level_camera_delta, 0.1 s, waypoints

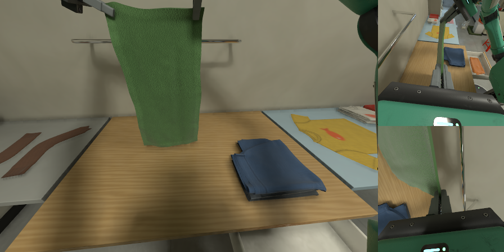R 21 -65 518, -7 74 67, -7 -67 74, 3. L -230 -66 494, 89 44 9, 6 7 -100, 3. Base. Head -6 34. Camera 1269, 0 57 82, 100 0 0

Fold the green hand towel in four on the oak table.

R503502478500500500501 L503501478501500500501 B500500500 E500500
